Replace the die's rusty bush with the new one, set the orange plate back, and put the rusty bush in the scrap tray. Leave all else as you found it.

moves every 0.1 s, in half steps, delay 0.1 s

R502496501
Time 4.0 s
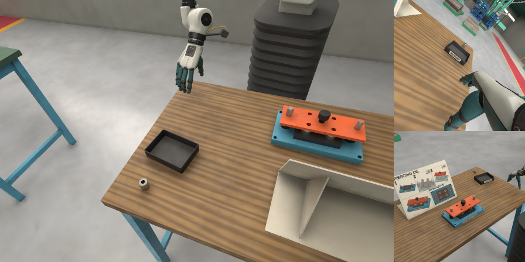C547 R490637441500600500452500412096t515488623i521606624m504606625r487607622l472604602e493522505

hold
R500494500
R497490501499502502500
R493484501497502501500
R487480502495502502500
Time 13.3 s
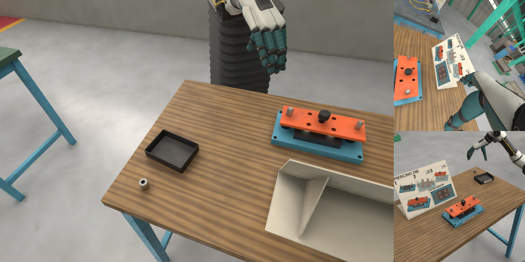C547 R543578381500600495549496413096t515488623i521606624m504606625r487607622l472604602e527578466

B481455577
B482458572
B483460568
B484462563
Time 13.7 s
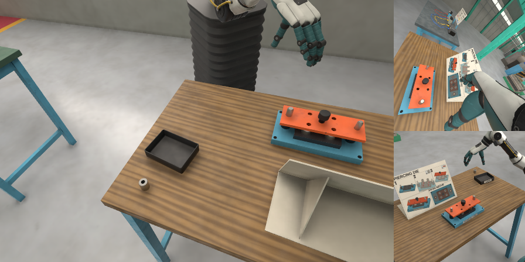C547 R561578386501600495566496425096t515488623i521606624m504606625r487607622l472604602e527577466

B485466557
B487471549
B489475542
B491479536
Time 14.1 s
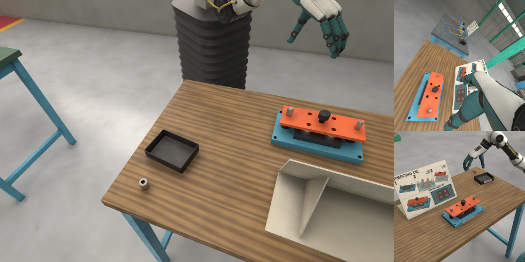C547 R572578392502600495577496436096t515488623i521606624m504606625r487607622l472604602e527578466

B492484528
B495490519
B497494510
hold
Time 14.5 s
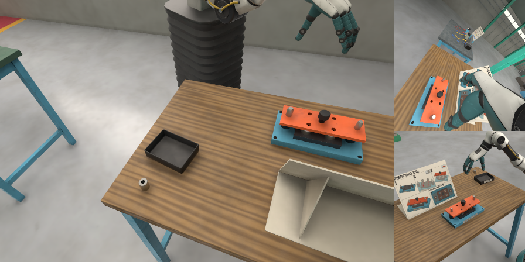C547 R577578395502600495580496441096t515488623i521606624m504606625r487607622l472604602e528578466

hold
hold
R498500504
R498508504e499512497
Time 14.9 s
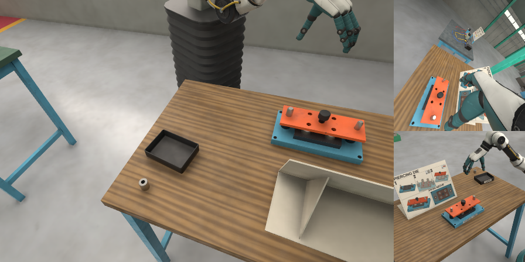C547 R578578395502600495580496441096t515488623i521606624m504606625r487607622l472604602e527578466

R499522502e500526496
R501538503e503542495
R501546503e502550496
R503550504e502552496
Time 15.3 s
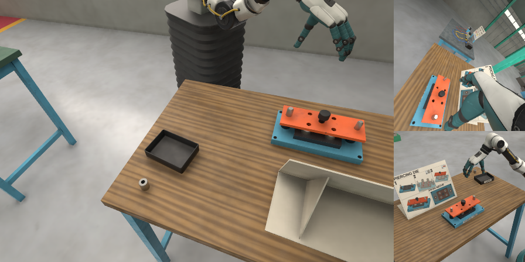C547 R577586395502600496580496441096t515488623i521606624m504606625r487607622l472604602e527586466

R501544503e502548496
R500536504500500500500e503542495
R500528504e504538493
R501532503e504540493
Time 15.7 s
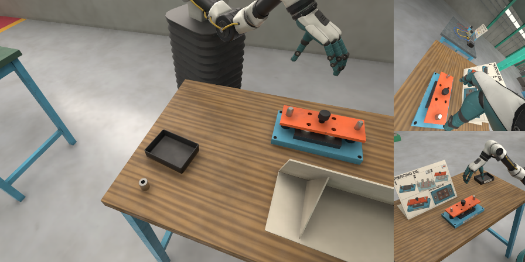C547 R578595395502600496580496441096t515488623i521606624m504606625r487607622l472604602e528596465

R501536503e504544493
R501534503e504544493
R500536504e504546493
R500536504e504546493
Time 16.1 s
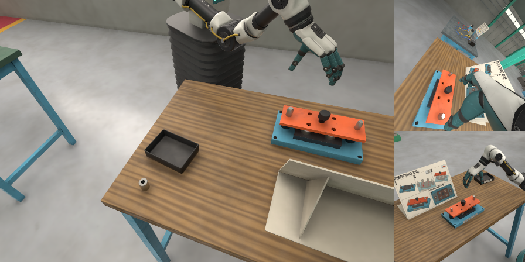C547 R578604395502600496580496441096t515488623i521606624m504606625r487607622l472604602e529606464

R500532504e505542491
R500534504e505544491
R501534503e505544491
R501528503e506542489
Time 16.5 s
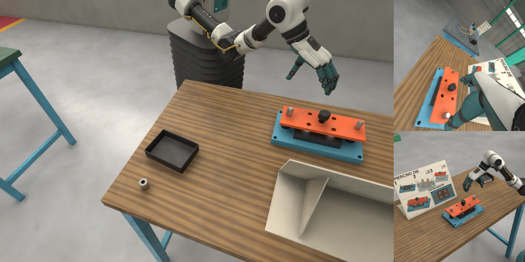C547 R578612395502600496580496441096t515488623i521606624m504606625r487607622l472604602e530616463

R498516504e509536487
R497502505
hold
R500490504
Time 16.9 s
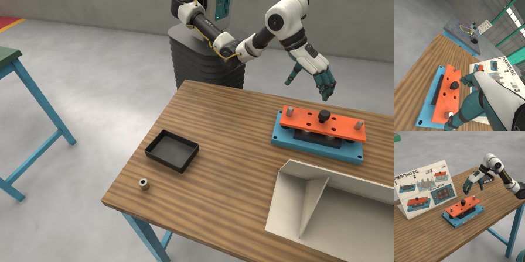C547 R577614395502600495580496441096t515488623i521606624m504606625r487607622l472604602e531620461

hold
hold
hold
hold
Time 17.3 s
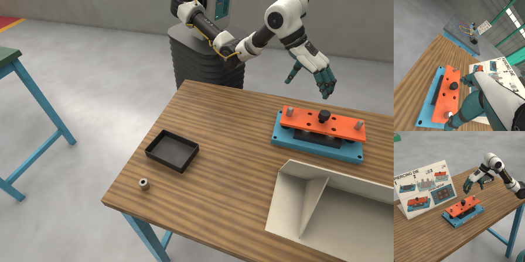C547 R577614395502600496580496441096t515488623i521606624m504606625r487607622l472604602e531620461

Ri501500500m501500500r500484501l500495502
Ri502500500r500456492l502471507
Ri502500500m502500500r502439465l506443491
Rr503454448l507443463
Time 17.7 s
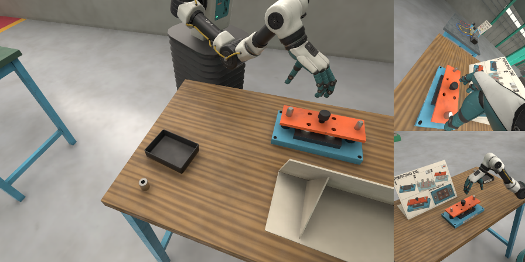C547 R577614395502600496580496441096t515488623i523605624m505606625r488559610l474570608e531620461

Rl504469455
Rr501497482l500493469
Rl500500490
Rt500503501i500496501m500496500r500501496l501501495
